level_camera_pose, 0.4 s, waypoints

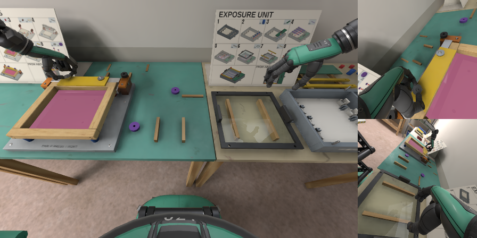R 338 283 337, 0 100 0, -96 0 26, 63, tips 15 8 124, 24 86 126, 6 86 126, -10 40 66, -21 39 59. L -476 360 468, 6 97 -25, -52 -18 -84, 11, tips 18 -29 106, 18 -64 108, 6 -44 65, -10 -42 57, -22 -41 52. Base. Head 0 46. Camera 442, 0 82 57, 100 0 0
R584571334500600500404500526063t500500500i500500500m500500500r500500500l500500500 L381590367506597475448482416011t500500500i500500500m500500500r500500500l500500500 B500500500 E500500

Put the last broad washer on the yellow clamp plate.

R585571334500600500404500526063 L381590367506597475448482416000t500498498i501505498
